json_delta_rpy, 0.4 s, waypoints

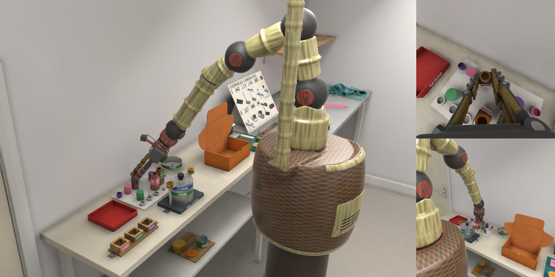R 605 360 63, 40 47 -79, 76 -65 0, 30. Base. Camera -751 1131 913, 69 -60 -40, -65 -76 1

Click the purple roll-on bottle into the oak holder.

{"arm": {"position": {"x": 0.2, "y": -0.4, "z": 0.4}, "grip": 0.00}, "base": {"forward": 0.0, "left": 0.2, "turn_left": 0.0}}
